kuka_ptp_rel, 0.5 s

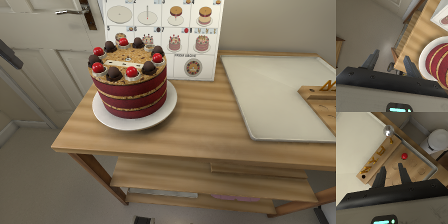R joints 103 77 -99 86 -106 73 44, 504 -536 89, 39 -25 -88, -55 -84 0, 34. L joints 125 86 -97 113 -87 104 41, 372 421 182, 25 7 -97, 26 -97 0, 68. Torso joints 344. Base. Camera 118 9 356, 66 8 -74, 11 -99 0

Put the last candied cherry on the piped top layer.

R: PTP_REL {A1 -3.96, A2 -1.89, A3 -0.19, A4 -11.65, A5 0.97, A6 -4.96, A7 -3.24}
